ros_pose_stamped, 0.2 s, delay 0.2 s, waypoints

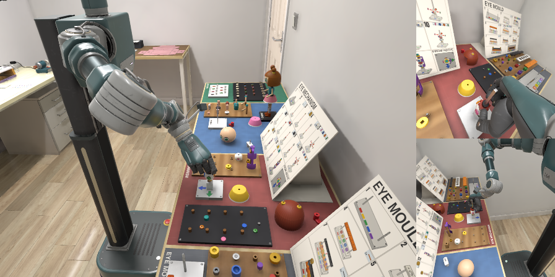R 406 -202 85, 26 17 -95, 55 -83 0, 14, tips 17 26 106, 18 66 108, 7 44 67, -10 42 60, -21 41 54. Base. Camera 473 -872 615, -8 85 -52, 100 8 -4
pose: {position: {x: 0.4063, y: -0.2016, z: 0.0853}, orientation: {x: -0.946, y: -0.284, z: -0.150, w: 0.046}}
gripper: {position: 0.0136}
thumb: {thumb_x: 0.0171, thumb_y: 0.0264, thumb_z: 0.1060}
index: {index_x: 0.0176, index_y: 0.0664, index_z: 0.1077}
middle: {middle_x: 0.0066, middle_y: 0.0435, middle_z: 0.0674}
ring: {ring_x: -0.0098, ring_y: 0.0418, ring_z: 0.0596}
little: {little_x: -0.0212, little_y: 0.0409, little_z: 0.0540}
base: {forward: 0.0000, left: 0.0000, turn_left: 0.000}

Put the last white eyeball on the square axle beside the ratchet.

pose: {position: {x: 0.3844, y: -0.2085, z: 0.0933}, orientation: {x: -0.958, y: -0.241, z: -0.150, w: 0.039}}
gripper: {position: 0.0213}
thumb: {thumb_x: 0.0162, thumb_y: 0.0212, thumb_z: 0.1060}
index: {index_x: 0.0166, index_y: 0.0723, index_z: 0.1077}
middle: {middle_x: 0.0066, middle_y: 0.0435, middle_z: 0.0726}
ring: {ring_x: -0.0098, ring_y: 0.0396, ring_z: 0.0640}
little: {little_x: -0.0215, little_y: 0.0408, little_z: 0.0574}
base: {forward: 0.0000, left: 0.0000, turn_left: 0.001}
